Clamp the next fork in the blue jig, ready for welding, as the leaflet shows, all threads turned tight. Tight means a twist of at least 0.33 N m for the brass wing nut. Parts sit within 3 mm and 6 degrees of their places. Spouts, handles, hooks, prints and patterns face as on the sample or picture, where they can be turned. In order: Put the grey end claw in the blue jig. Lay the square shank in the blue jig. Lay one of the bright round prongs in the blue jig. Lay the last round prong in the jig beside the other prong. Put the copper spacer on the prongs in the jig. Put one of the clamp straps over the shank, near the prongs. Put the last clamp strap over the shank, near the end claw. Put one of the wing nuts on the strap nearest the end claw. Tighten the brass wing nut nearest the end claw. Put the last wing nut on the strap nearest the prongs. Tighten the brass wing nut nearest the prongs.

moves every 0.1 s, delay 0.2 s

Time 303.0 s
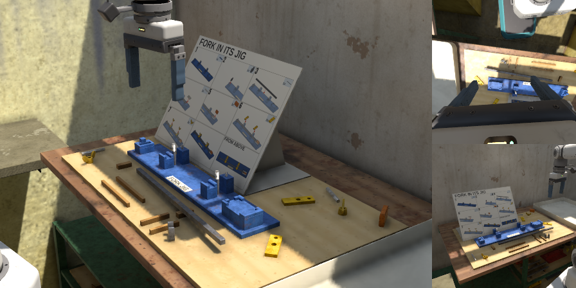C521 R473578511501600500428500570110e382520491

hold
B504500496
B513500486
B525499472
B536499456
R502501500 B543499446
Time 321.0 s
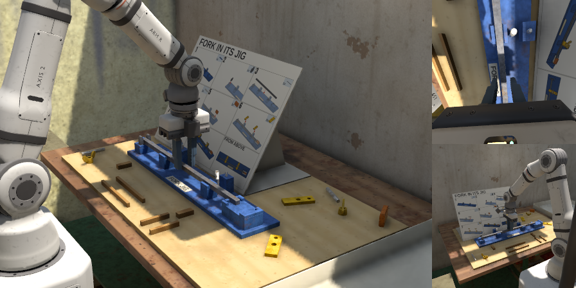C521 R481641578499600499583502556026e427525529

R460489531500469500500
R454501535500464500500
R452505537501462500500
R452505536501462501500
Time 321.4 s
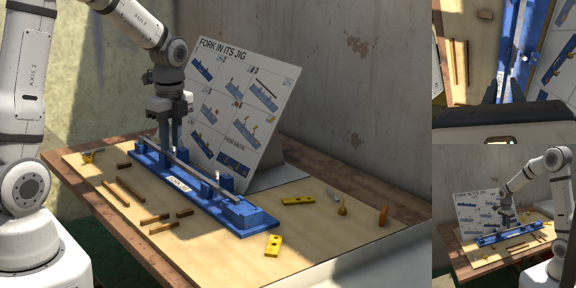C521 R468634588500600498559502581027e420524529

R452504536501462501500
R452505537500463501500
R452505537501463501500
R452505536501462501500
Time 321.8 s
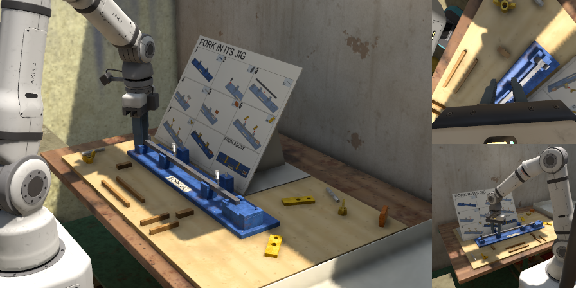C521 R448636602500600499510501600030e416524535

R452504536501462501500
R453505536501463501500
R455506535501465501500
R464508528500472501500
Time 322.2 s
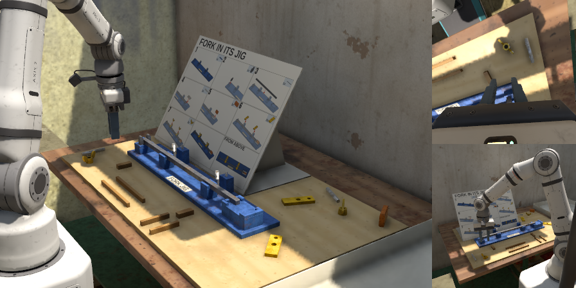C521 R428638617501600499458501591030e411527544

R476511518500481500500
R488510509500490500500
R496505503
hold
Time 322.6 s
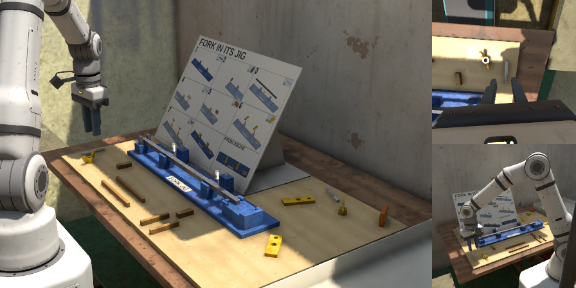C521 R415642626501600499430501571030e408530551

hold
hold
hold
R501502500500504500500
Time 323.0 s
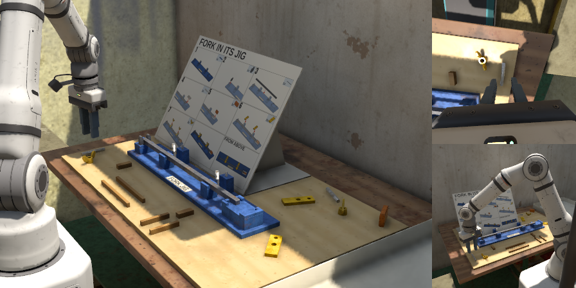C521 R415642627500600500428501570030e408530552

R501506499500508500500
R502511498500512500500
R502516498500514500500
R502519498501510500500
R500520499
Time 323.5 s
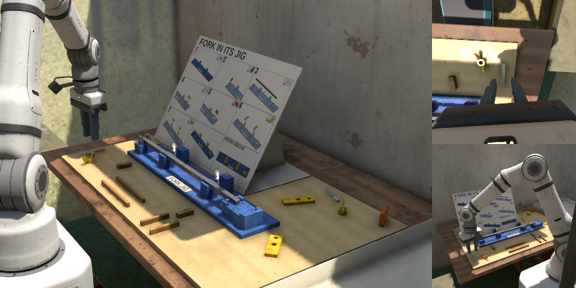C521 R416645626500600500438501578030e408531554

R500518499500501500500
R500514500
R500508500
hold
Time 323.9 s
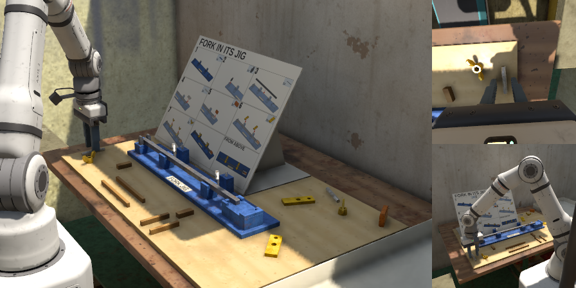C521 R416653626500600500443500582030e409533558

hold
R500499500500500500470
hold
hold
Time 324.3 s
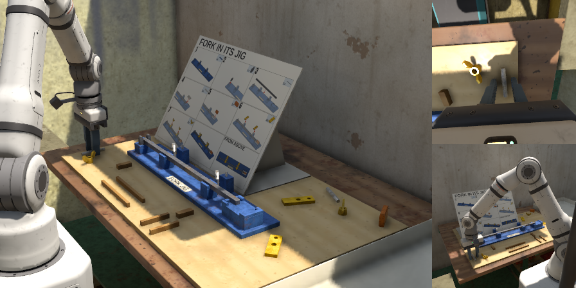C521 R416654626500600500443500582030e409533558

R500500500
hold
hold
hold
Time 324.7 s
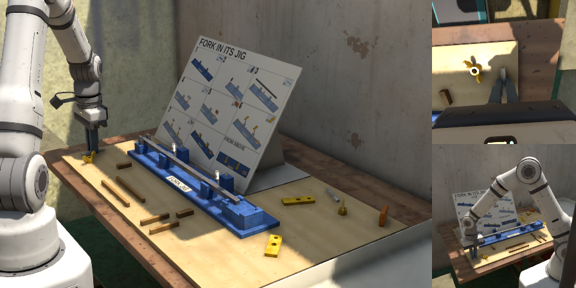C521 R416654626500600500443500582008e409533558

hold
R500492500
R501481499
R506467494500497500500
R513460487500494500500
R526468475500488500500
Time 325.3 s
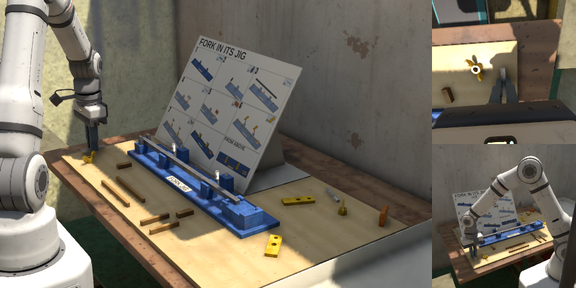C521 R416649626500600500443500582008e409531553

R537483464500484500500
R542495458500482500500
R543498458500481500500
R543499458499480500500
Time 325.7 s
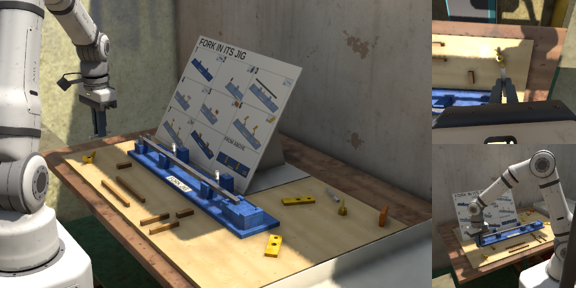C521 R428639615500600501429500571008e412525540

R544499458499480500500
R543499458499481500500
R543498457500481499500
R543499457500481499500
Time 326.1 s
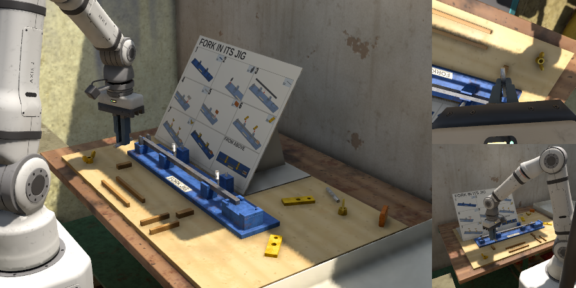C521 R445638598499600500413499549008e415523530

R544499457500480499500
R544499458499480500500
R544498458499480500500
R544499458499481500500
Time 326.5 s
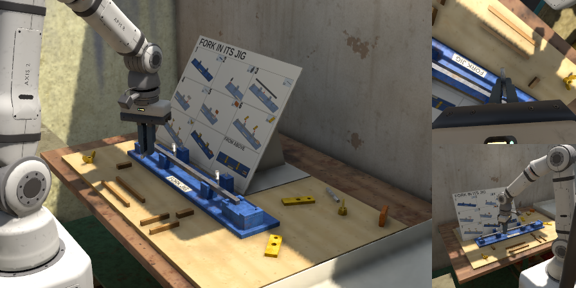C521 R463638581500600501403499523008e417522523

R544499457500481499500
R544499458500481499500
R544499458500480499500
R544499458499480499500
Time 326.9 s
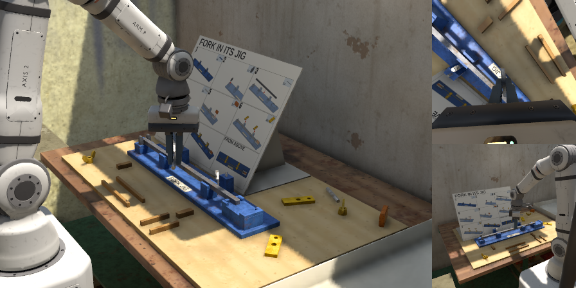C521 R480637564499600501400499497008e422522520

R544499457499480499500
R544499457499481500500
R544499458500481500500
R541501461500482500500
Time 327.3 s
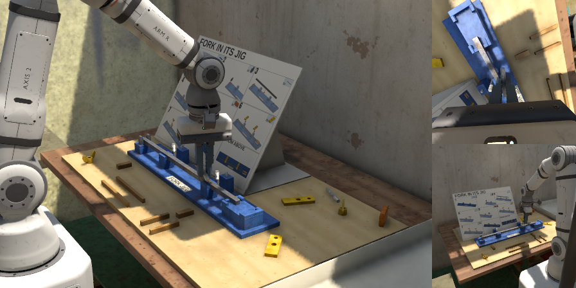C521 R498637547500600500405500469008e430524518

R535504466500484499500
R525508477499489499500
R515511487499494499500
R506508495
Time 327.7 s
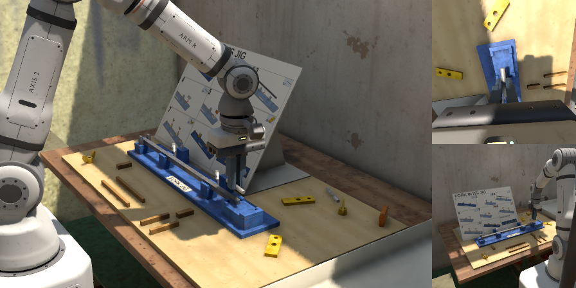C521 R513637532500600501415500448008e439527515

hold
R500500500500500500500
R500500500
hold
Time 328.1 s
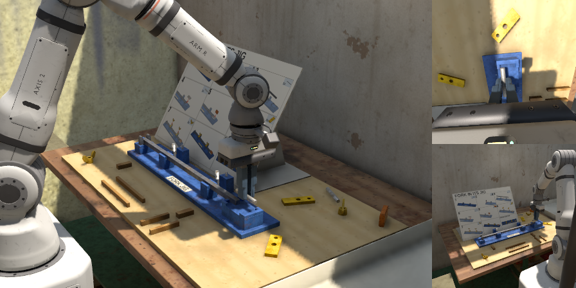C521 R515640530500600500416500445008e441527515

R500501500
R501504500
R501507500
R501509499
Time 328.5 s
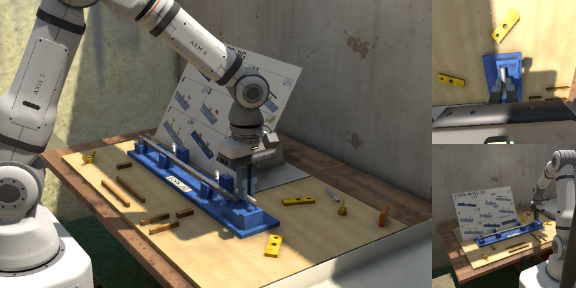C521 R516640530500600500416500445008e442528516

R500509499
R500508500
R500506500
hold
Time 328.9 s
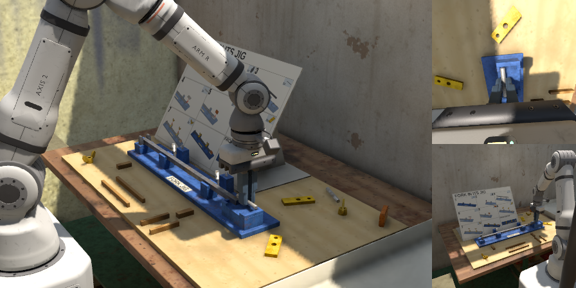C521 R516644530500600500416500445008e444529516

hold
R500501500500500500510
R500501501500500500505
hold
hold
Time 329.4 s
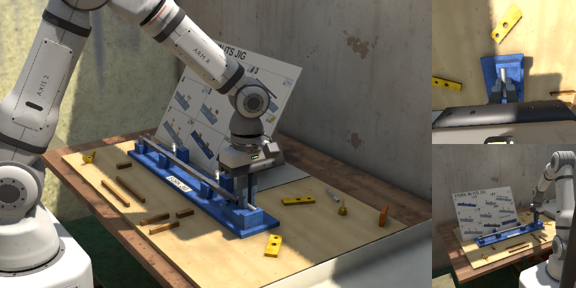C521 R516645530500600500416500445011e445529516

R500499499
R500493499
R501485501
R508475505500502500500
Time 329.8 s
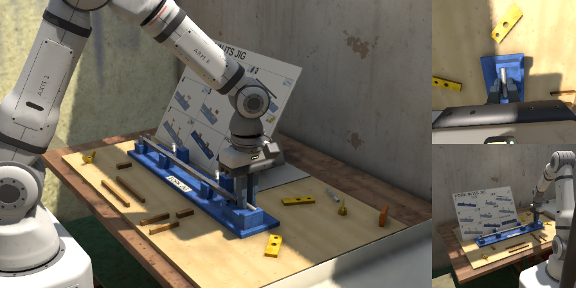C521 R516644530500600500416500445013e444529516

R518471511500504500517
R531481518500507500500
R541495524500509500500
R546505527500511500500
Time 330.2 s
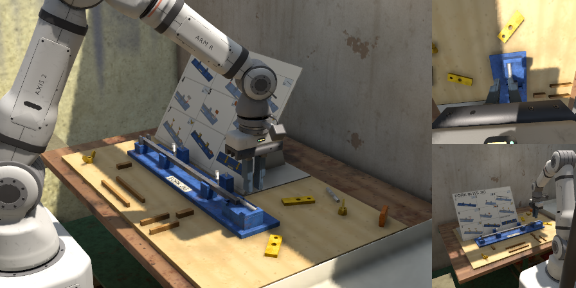C521 R522634534500600500414500450025e445529517

R547506527500511500500
R546505527500510500500
R547505528500510500500
R547506528500511499500
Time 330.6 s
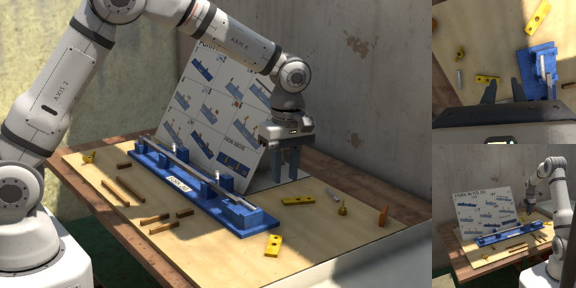C521 R541636545499600500407499463030e460539523

R546506527500511499500
R542506525501510499500
R538508521501508499500
R527509515500506499500
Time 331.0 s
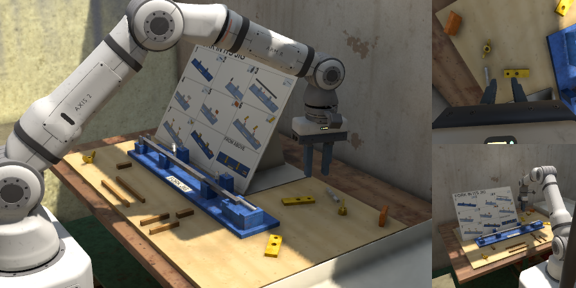C521 R559639556500600500403499477030e475553530

R515510509
R506506504500501500500
hold
hold
